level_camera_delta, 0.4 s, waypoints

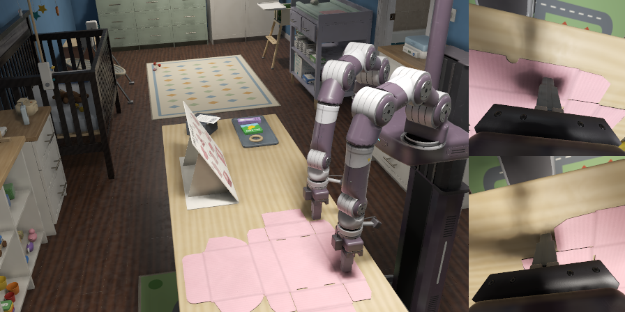R 247 949 1341, 1 100 0, 17 0 -99, 0. L 294 946 1072, 0 100 0, 17 0 -99, 0. Base. Camera 961, -2 47 89, 100 4 0

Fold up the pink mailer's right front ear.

R501499495500495500500 L500507500500500500500 B500500500
